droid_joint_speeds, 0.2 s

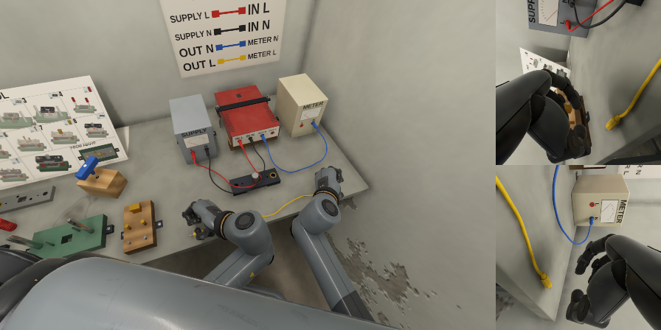R joints -12 13 -34 106 -58 -55 17, 505 -197 57, 40 -69 -61, 91 38 17, 11, tips 17 27 107, 26 66 109, 6 44 75, -13 40 67. L joints -23 6 -46 113 -70 -113 51, 280 207 59, -34 59 -73, -77 -62 -15, 11, tips 17 -27 108, 26 -66 109, 6 -44 75, -13 -40 67. Torso joints 740. Base. Head 12 55. Camera 121 15 635, 56 12 -82, 21 -98 0

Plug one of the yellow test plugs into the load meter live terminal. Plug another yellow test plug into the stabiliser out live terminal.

[0.03, -0.01, 0.01, -0.12, -0.04, 0.05, 0.09, 0.88, 0.000, 0.000, 0.000, 0.000, 0.000, 0.000, 0.000, 0.000, 0.000, 0.000, 0.000, 0.000, -0.02, 0.00, 0.00, -0.07, 0.02, 0.04, 0.08, 0.92, 0.000, -0.008, 0.000, 0.000, 0.006, 0.000, 0.000, 0.001, 0.006, 0.000, 0.000, 0.007, 0.000, 0.000, 0.000, 0.00, 0.00, 0.00]
